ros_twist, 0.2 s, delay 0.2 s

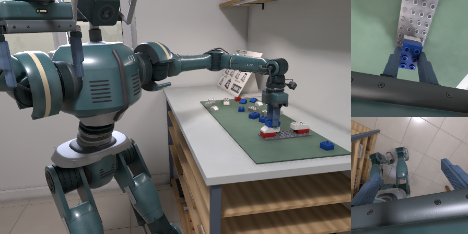R 314 -273 1194, 0 0 -100, 0 -100 0, 110. L 397 503 911, 0 1 -100, 81 -58 -1, 31. Base. Camera 827 -466 1266, -67 68 -31, 72 69 -4

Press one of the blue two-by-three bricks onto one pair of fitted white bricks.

right_twist: {linear: {x: 0.000, y: 0.000, z: 0.000}, angular: {x: 0.00, y: 0.00, z: 0.00}}
right_gripper: {position: 0.110}
left_twist: {linear: {x: 0.001, y: 0.000, z: -0.034}, angular: {x: 0.00, y: 0.03, z: 0.00}}
left_gripper: {position: 0.000}
cmd_vel: {linear: {x: 0.000, y: 0.000}, angular: {z: 0.00}}
